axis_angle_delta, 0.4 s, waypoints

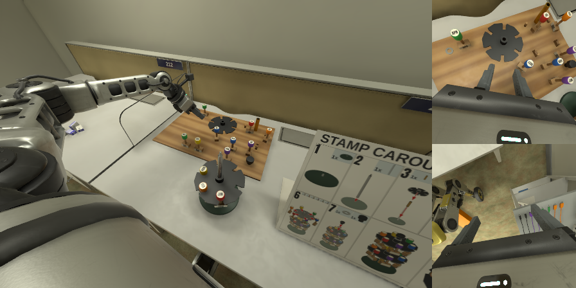R 57 -572 282, 0 0 -100, 0 -100 0, 110. L 542 395 122, 52 -32 -79, -52 -86 1, 40. Base. Head 31 45. Camera 110 43 477, 61 37 -70, 52 -85 0

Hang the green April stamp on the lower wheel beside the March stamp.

right position: 0.0 0.0 0.0
left position: 8.9 6.2 -1.1; rotation: -0.04 -0.14 0.99 26.5
base: 0.0 0.0 0.0
head: -0.1 0.0
